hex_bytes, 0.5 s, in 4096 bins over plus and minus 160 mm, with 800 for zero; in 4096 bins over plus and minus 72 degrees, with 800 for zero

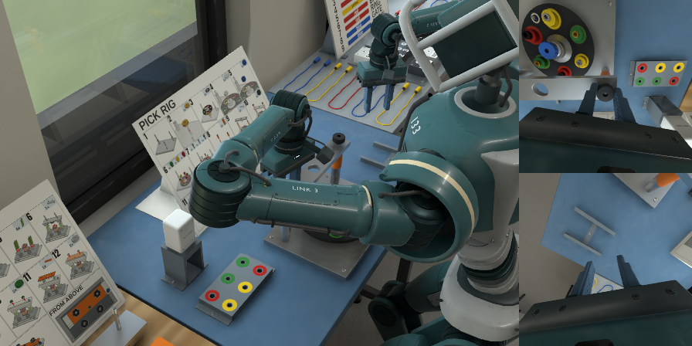R 291 822 1278, 0 100 0, -98 0 -20, 41. L 51 822 948, 0 100 0, -74 0 -67, 29. Base. Camera 1780, -1 63 78, 100 1 0

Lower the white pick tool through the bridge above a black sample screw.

800800800800800800A11800800800801805AAFDC4800800800
